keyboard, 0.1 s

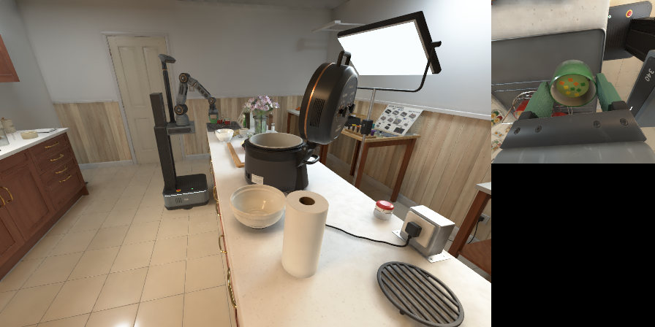R -345 424 2186, 0 100 0, -96 0 -29, 71. Base. Camera 545, 0 40 92, 100 1 0

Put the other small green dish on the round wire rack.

> d4 r8 w15 q4 x6
